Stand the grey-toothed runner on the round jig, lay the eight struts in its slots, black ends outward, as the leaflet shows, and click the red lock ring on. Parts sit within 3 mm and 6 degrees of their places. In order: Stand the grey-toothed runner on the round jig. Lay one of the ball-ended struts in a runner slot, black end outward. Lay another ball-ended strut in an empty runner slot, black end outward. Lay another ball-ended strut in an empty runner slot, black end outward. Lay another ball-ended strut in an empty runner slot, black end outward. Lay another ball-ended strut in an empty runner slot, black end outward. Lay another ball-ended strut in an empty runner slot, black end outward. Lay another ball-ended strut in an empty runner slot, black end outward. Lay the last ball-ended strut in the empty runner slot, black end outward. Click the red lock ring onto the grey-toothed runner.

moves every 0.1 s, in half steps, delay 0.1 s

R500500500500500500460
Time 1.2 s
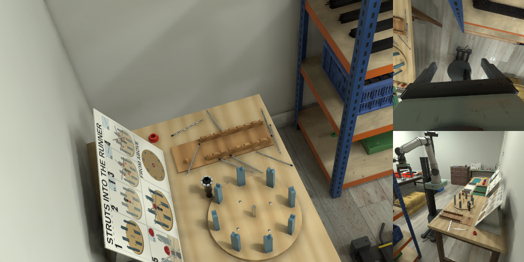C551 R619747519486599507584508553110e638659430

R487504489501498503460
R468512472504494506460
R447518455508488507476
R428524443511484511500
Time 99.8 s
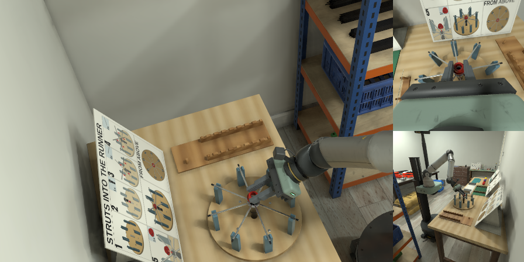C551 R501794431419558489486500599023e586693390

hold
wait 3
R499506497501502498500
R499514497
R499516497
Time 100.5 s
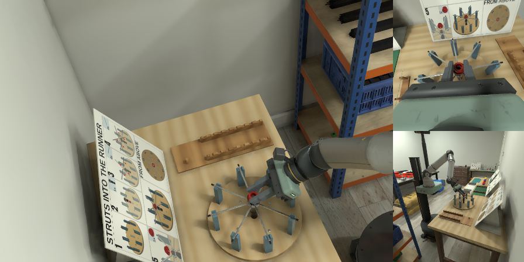C551 R501795430420558489486500599023e586693390

R500512500
R500510500
R500510500
hold
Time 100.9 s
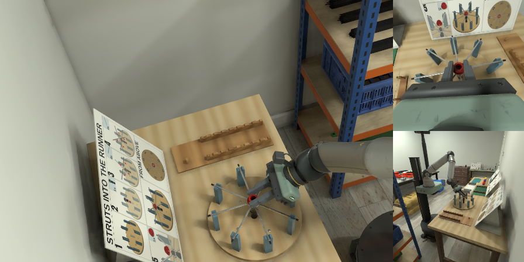C551 R501798430420558489487500599023e584696388

hold
R500498500
R500494500
hold
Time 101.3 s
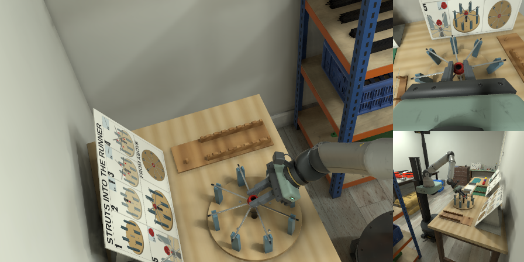C551 R501798430420559489487500599023e584696388

hold
hold
R500502500
R500506500500500500518
hold
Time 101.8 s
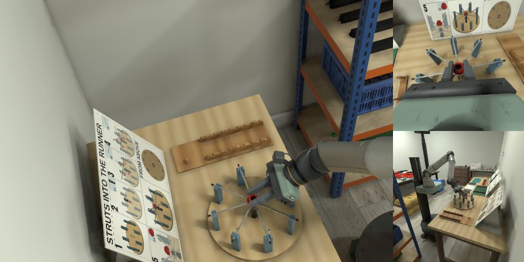C551 R501798430420559489487500599023e585695389

hold
hold
R500496500
R500476500
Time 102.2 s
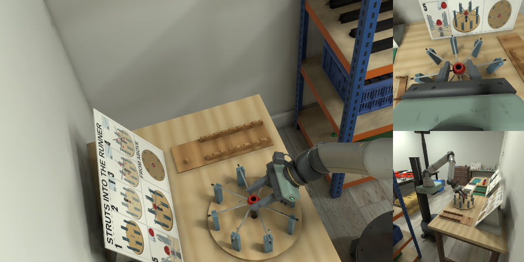C551 R501798430420559489487500599041e584696388

R504452500
R516432502
R526422504
R527428502
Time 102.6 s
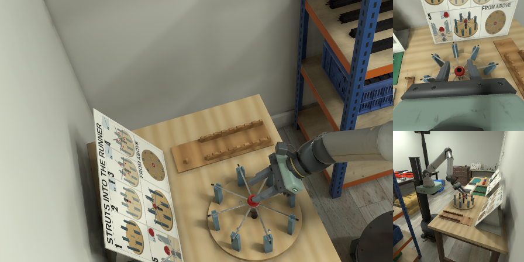C551 R504786431420559489487500599041e591687392

R525444503
R516464502
R510476502
R504488500
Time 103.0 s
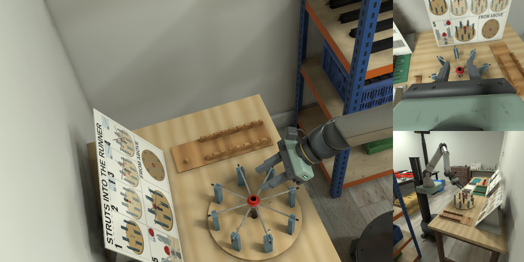C551 R508775431420559489487500599041e603674400

hold
hold
hold
hold
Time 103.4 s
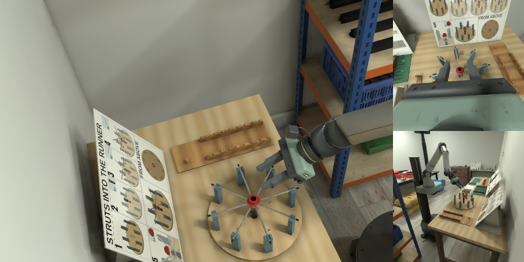C551 R509774431420559489487500599041e605673401

hold
hold
hold
hold
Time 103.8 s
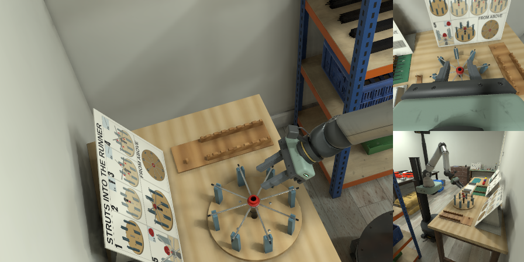C551 R509774431420559489487500599041e605673401

done
